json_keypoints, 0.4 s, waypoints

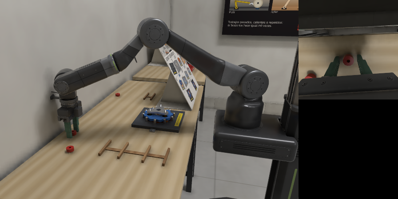R 732 239 15, 0 0 -100, 5 -100 0, 45. Base. Camera 184 1013 494, 26 -90 -35, -96 -27 0
{"arm": {"points": [731.4, 238.4, 134.7, 730.0, 271.3, 14.8, 733.5, 206.1, 14.7]}, "base": [0.0, 0.0, 0.000]}

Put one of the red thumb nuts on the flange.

{"arm": {"points": [731.5, 238.0, 134.7, 730.8, 259.4, 14.7, 733.1, 217.3, 14.6]}, "base": [-0.1, -0.1, 0.000]}
